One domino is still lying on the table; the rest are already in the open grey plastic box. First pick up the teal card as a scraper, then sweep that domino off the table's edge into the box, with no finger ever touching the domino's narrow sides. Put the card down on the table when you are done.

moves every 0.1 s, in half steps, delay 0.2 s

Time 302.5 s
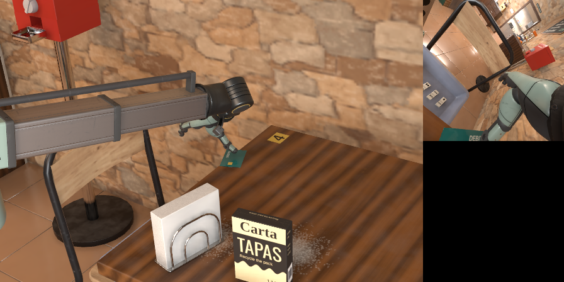C529 R484711634513594531416494554096t517467609i521628609m504628611r487629607e482659592

R509500492487478471500t500507505i500488508m500489508r500489507
R509500492487478471500t500505503i500488507m500489507r500489507
R509500492487476471500t500504502i500489506m500489504r500489505
R507500490487476471500t500504502i500489504m500489502r500489503
R507502490485476473500t500506504i500489503m500489501r500489501
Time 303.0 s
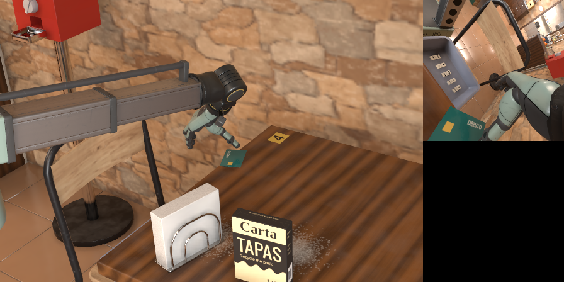C529 R486711633529592525410517539096t515479618i521611621m504611623r487612619e478654597

R507504490485478473500t500508504i500491501m500489500r500489500
R509504492485478470500t500509504i500492500m500489500r500489500
R509504492487478471500t500510502i500491499m500489500r500489500
R509504492487476471500t500510501i500490499m500489500r500489500
R509504489487476471500t500510500i500490500m500489500r500489500
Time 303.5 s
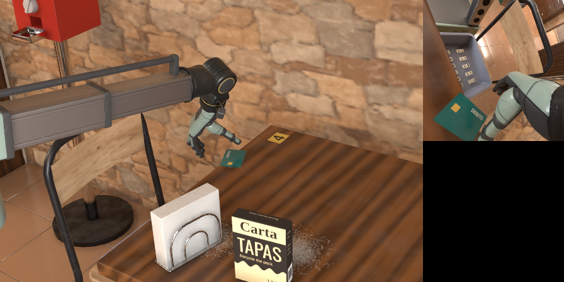C529 R489712631544587522410540520091t515488623i521595626m504593625r487594622e472652601

R509504489487478471500t500509500i500490500m500489500r500489500
R507502490487478471500t500510500i500489500m500489500r500489500
R509502492487478471500t500511500i500489500m500490500r500490500
R510502490487476471500t500511500i500495500m500495500r500495500
R509502489487476471500t500511500i500496500m500497500r500496500
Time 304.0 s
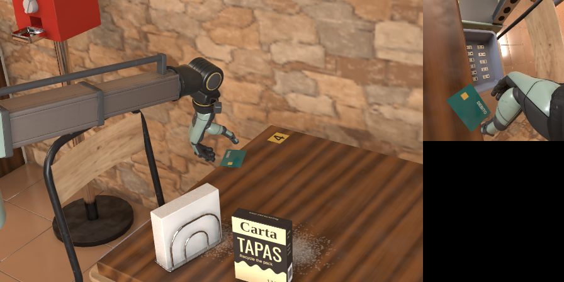C529 R491713630558578523420560500058t515504624i521578625m504576625r488577622e465652604

R509502489485478473500t500511500i500496500
R506500492488482476500t500501500i500499500r500499500
R507498493491486481500t500508499i500494499m500497499
Rt500501500i500499500m500499500
Rt500505500
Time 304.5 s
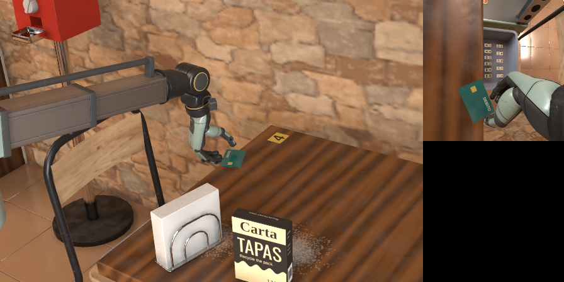C529 R494713628569567527435574481036t515519624i521570625m504570625r488570622e458655606

Rt500508499i500497500m500498500
Rt501519496i500490498m500495499
Rt500501500i500501500m500501500
Rt500495501i500505501
hold
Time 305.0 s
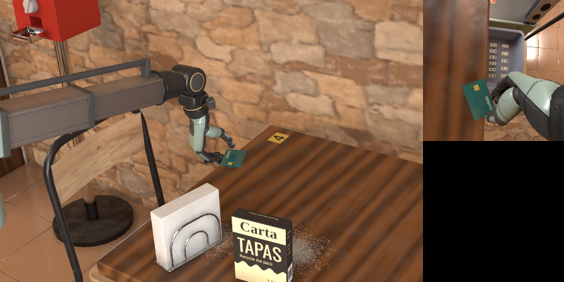C529 R494713628571565528440576477021t515530623i521564625m504566625r488570622e456655606

hold
hold
hold
R500498497501504499500
R501498499501512499500
R501498501500522500500
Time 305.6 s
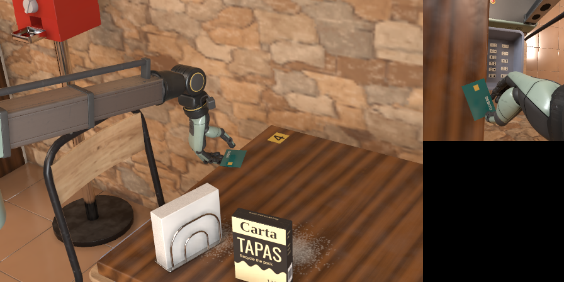C529 R494713628571565528440576477029t515525624i521569625m504569625r488570622e456655606

R504498504500532500500t500501500i500498500m500499500r500498500
R504498504500540500500t500505500i500495500m500495500r500495500
R507498504499544499500i500495500r500495500
R506498503500542500500i500494500m500495500r500495500
R507496502500538500500t500503500i500494500m500495500r500495500
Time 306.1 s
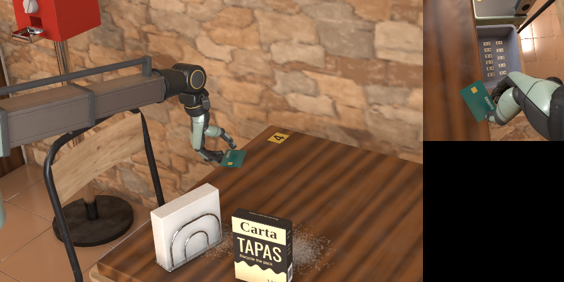C529 R495713628575564513436576490024t515528624i521566626m504566625r488567622e456655609

R504496502501528499500t500503500i500494500m500495500r500495500
R504496502501518499500t500503500i500494500m500495500r500495500
R501498499500510500500t500503500i500494500m500495500r500495500
Rt500503500i500494500m500495500r500495500
Rt500504500i500494499m500495500r500495500
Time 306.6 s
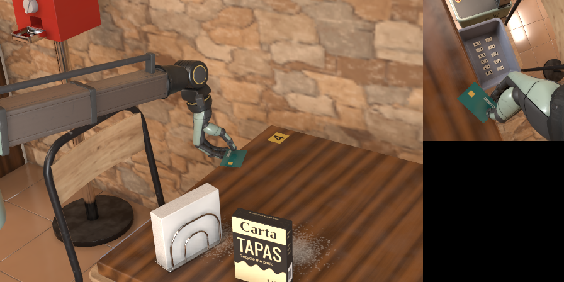C529 R496713628577564495436577505011t515532624i521557626m504559625r488559622e458656614

Rt499504500m500495500r500494500
R501496499t499500500i500498500m500498500
R501494499t500505498i500497499m500500499r500494500
R501486499t501510496i499493497m500499498
R500476497t502514495i499492496m500498498
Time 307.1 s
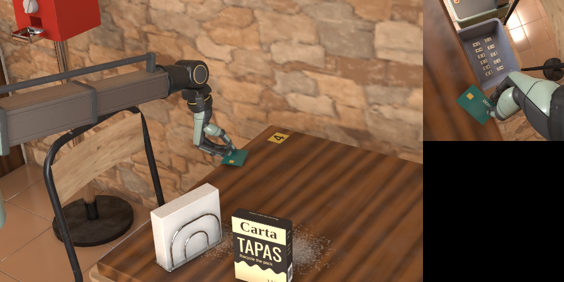C529 R496713628576564494436577505003t515535624i521552626m504553625r487551622e458655615

R502458493
R505442485503504503500i500493498m500497499
R512432464505508509500t501510497
R522428438509516513500
R530428415512520519500i499492497r500499500
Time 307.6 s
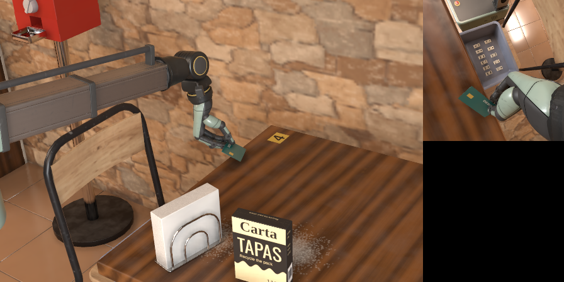C529 R497706627576565494435576506000t515539623i521550625m504552624r487548622e459650614

R536430398515526522500
R539438389515528525500
R542446384516530526500t502512496m501496499
R542462381518530527500
R543476377518530527500
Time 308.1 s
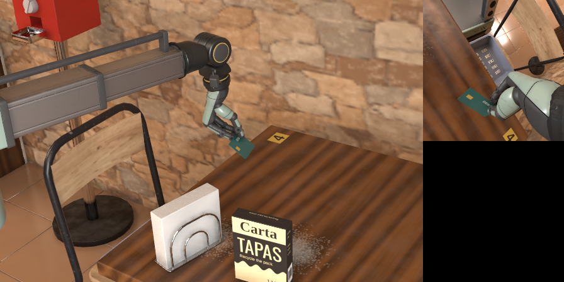C529 R503692607564576489427564525000t515538623i522549625m504552624r487547622e470635596

R545488375518530527500
R546494374518532527500
R546496374518532527500
R546498371518532527500
R545500370518532527500
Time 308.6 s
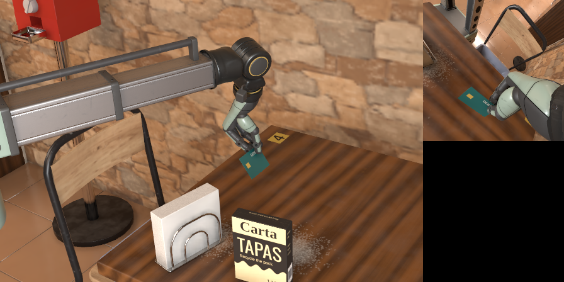C529 R512688581543589487425543549000t515538623i522549625m505551625r487547622e489630569

R545500373518532527500
R543502377518530527500
R542502384518528525500
R533502406514522520500
R522500433509516513500
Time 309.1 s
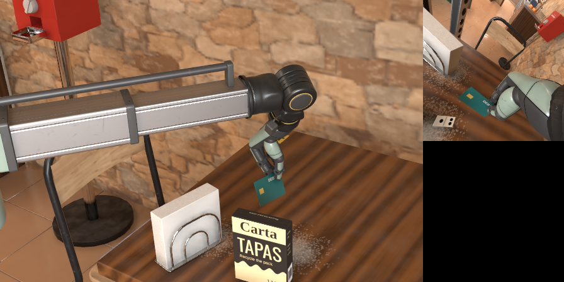C529 R521689554521597492432520571000t515538623i522549625m505551625r487547622e506633538

R512498464504508507500
R505498485
hold
hold
R503506489500502494500
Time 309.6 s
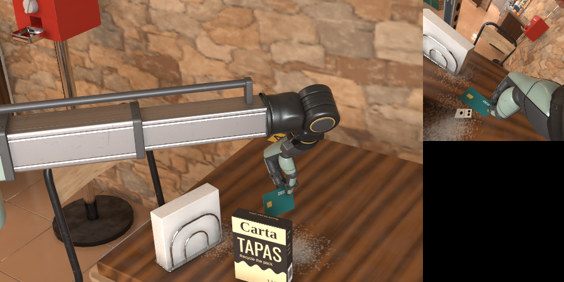C529 R525689543512599496438511578000t515538623i522549625m505551625r487547622e514635522

R506516478500504489500
R511530462501508480500
R514542454501508475500
R514548457502508476500t503511496m500496498
R511548468501506483500
R506542483
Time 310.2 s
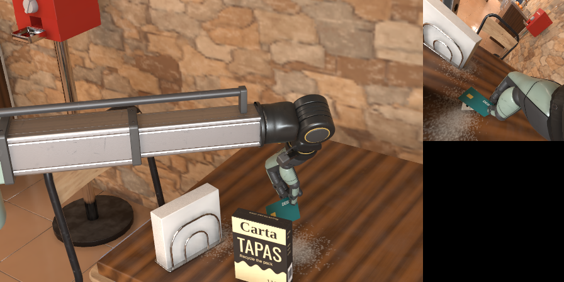C529 R527694538522598496442516580000t515538623i522549625m505551625r487547622e510638517

R500534494499500496500
R493520507500500497500
R484510518
R472502537
R460498554501500501500
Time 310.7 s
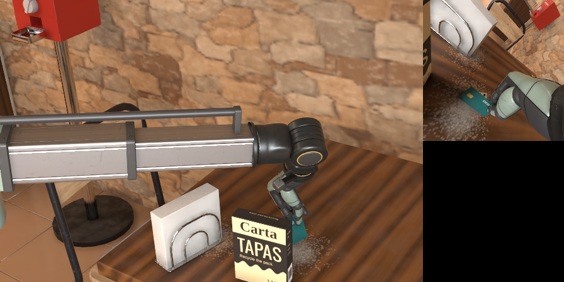C529 R529703535529596495445521581000t516538623i522549625m505551624r487547622e507646513

R450496566504500502500
R444496575507500504500
R441496577508500506500
R441496580508500506500
R440496579508500506500
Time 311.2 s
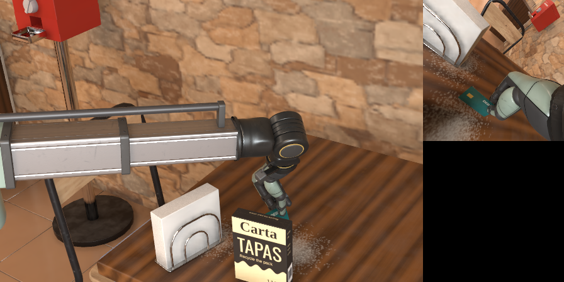C529 R520703546529596497445519582000t516538623i522549625m505551624r487547622e499646522

R440496579510500507500
R441496580510500507500
R441496580510500507500
R441496580510500505500
R441496577510500505500
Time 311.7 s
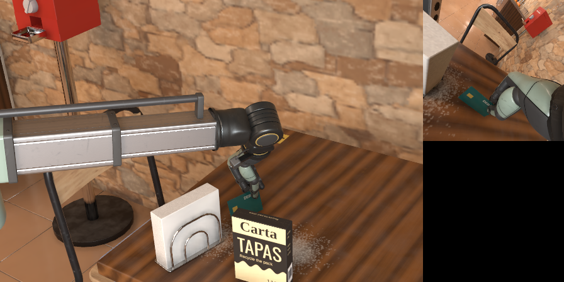C529 R507703564524597503445511583000t516538623i522549625m505551624r487547622e489647535

R441496580508500506500
R442496579508500506500
R444496575508500506500
R447496569507500504500
R451498562
